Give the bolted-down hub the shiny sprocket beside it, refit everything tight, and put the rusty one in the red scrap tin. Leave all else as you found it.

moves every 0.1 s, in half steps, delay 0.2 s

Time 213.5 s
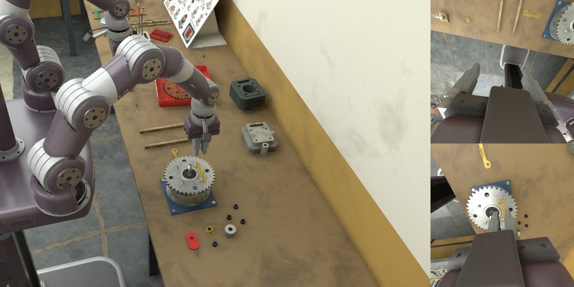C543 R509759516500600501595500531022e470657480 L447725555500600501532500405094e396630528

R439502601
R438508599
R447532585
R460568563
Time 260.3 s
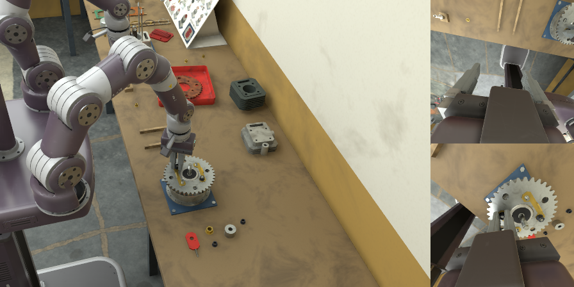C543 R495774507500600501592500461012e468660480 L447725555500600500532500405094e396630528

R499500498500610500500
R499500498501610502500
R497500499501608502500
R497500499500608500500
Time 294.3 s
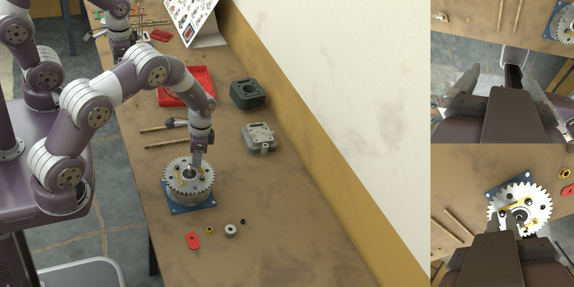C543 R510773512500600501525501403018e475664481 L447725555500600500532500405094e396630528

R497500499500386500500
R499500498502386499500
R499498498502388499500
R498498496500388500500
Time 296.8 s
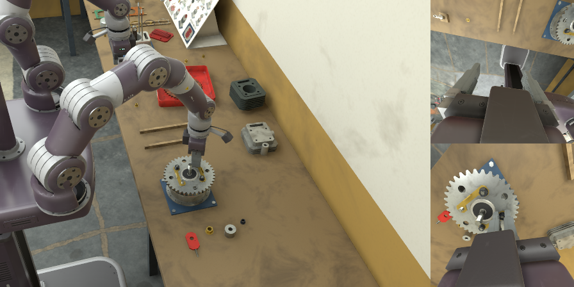C543 R510774512500600501517499599012e475665481 L447725555500600500532500405094e395630528

R498498496498610501500
R498498496498614501500
R498498496498614501500
R498498496498614501500
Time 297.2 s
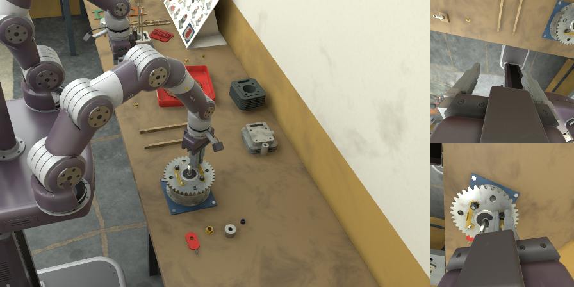C543 R510774512500600501579499562012e475665481 L447725555500600500532500405094e395630528

R498498496500614500500
R498498496500614500500
R496498497499614503500
R496498497499614503500
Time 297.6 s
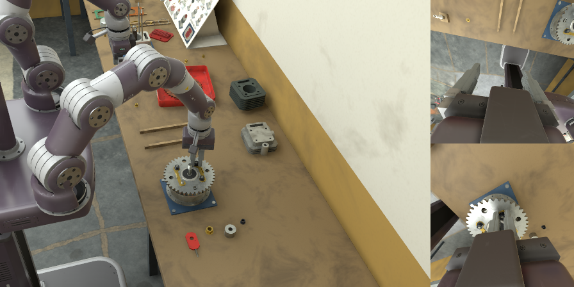C543 R510774512500600501598500480012e475666481 L447725555500600500532500405094e395630528

R496498497500614500500
R496498497500614500500
R496498497499614503500
R496498497499614503500
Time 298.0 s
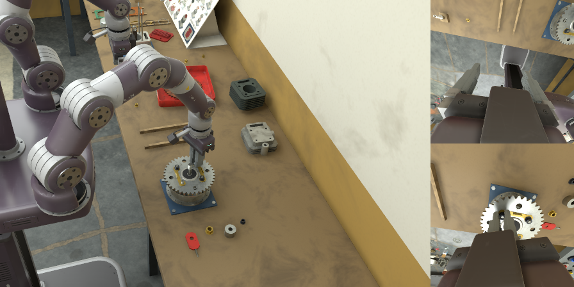C543 R510775512500600501538501408012e475666481 L447725555500600500532500405094e395630528

R496498497500614500500
R496498497500614500500
R496498497500614500500
R496498497500614500500
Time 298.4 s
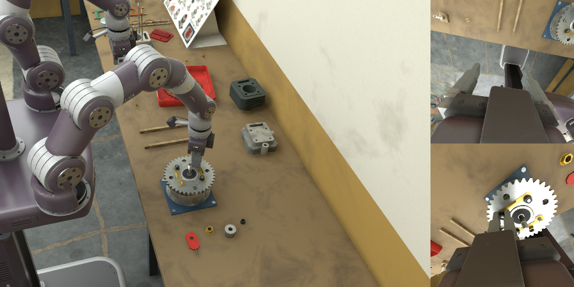C543 R510775512500600501464501407012e475666481 L447725555500600500532500405094e395630528

R497498499499614503500
R497498499501614502500
R497498499500614500500
R497498499500614500500
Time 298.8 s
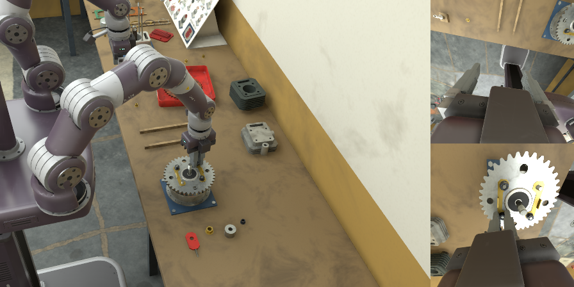C543 R510775512500600501406500467012e475666481 L447725555500600500532500405094e395630528

R497498499500600500500
R497498499500578500500
R497498499500550500510
R497498499500522500506
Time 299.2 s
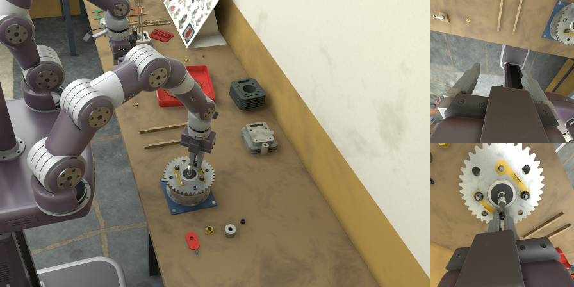C543 R510775512500600501413500549012e475665481 L447725555500600500532500405094e395630528

hold
hold
R499494498
R499488498500498500500
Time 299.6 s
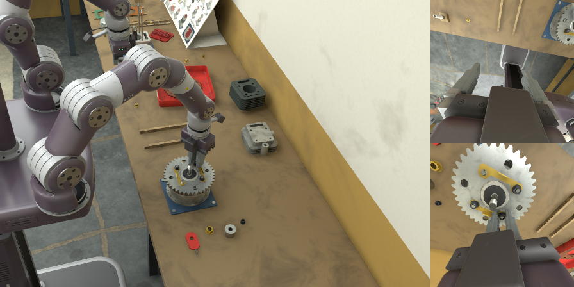C543 R510775512500600501418500558018e475665481 L447725555500600500532500405094e396630528

R499486498500484500500
R499492498500458500500
R499498498500428500500
R497498499500404500500
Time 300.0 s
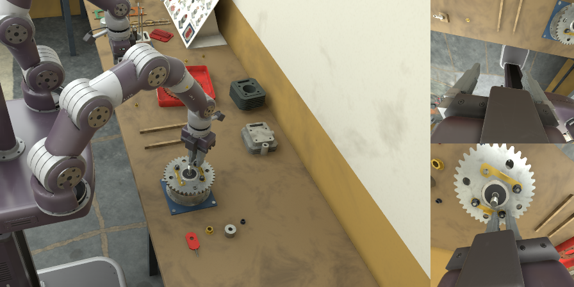C543 R510773512500600501413500550018e475664481 L447725555500600500532500405094e396630528

R497498499500392500500
R499498498500388500500
R498498496502386499500
R498498496502388499500
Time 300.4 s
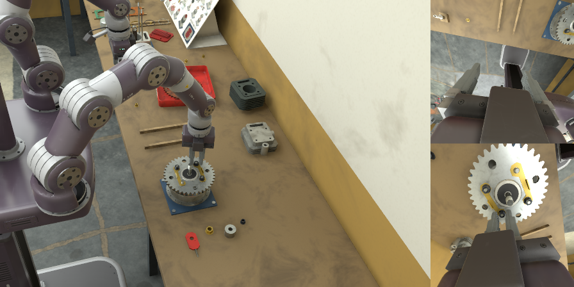C543 R510773512500600501402500479018e475665481 L447725555500600500532500405094e396630528

R499498498500388500500
R497498499500388500500
R497498499500386500500
R499500498500386500500
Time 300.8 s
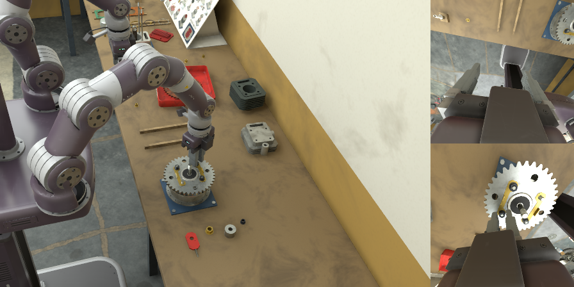C543 R510773512500600501462501408018e474664481 L447725555500600500532500405094e396630528

R499500498500388500500
R499498498500388500500
R497498499502388499500
R497498499502388499500
